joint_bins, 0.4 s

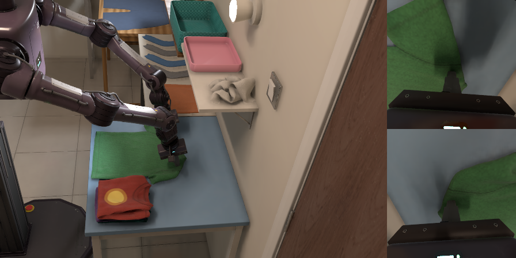R joints 64 2 -105 34 -42 -5 31, 625 -43 18, 27 13 -95, -96 -3 -28, 0. L joints 62 18 -98 48 -42 -10 30, 615 126 19, 27 -13 -95, 96 7 26, 0. Torso joints 830. Base. Camera 410 -1249 1203, 17 76 -63, 99 -14 9

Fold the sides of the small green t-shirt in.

146 151 119 177 119 115 114 28 140 141 126 172 108 113 127 26 128 128 128 128
